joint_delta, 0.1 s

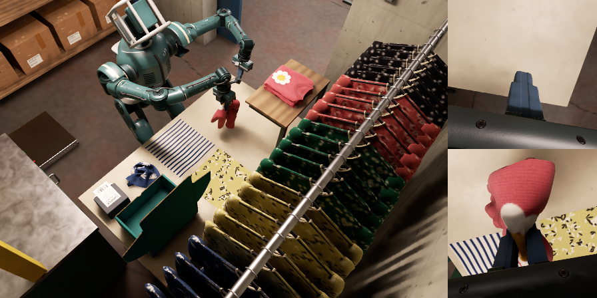R joints 102 -7 -89 61 96 -94 -22, 494 102 211, 10 0 -100, 100 0 10, 12. L joints 68 84 -62 114 100 -92 -60, 369 372 143, 0 -17 -98, -100 0 0, 0. Torso joints 344. Base. Camera 1176 -731 1501, -34 42 -84, 75 66 3

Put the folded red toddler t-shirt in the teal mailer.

R500502501503500500499495 L500499500501500499502500 B500515500
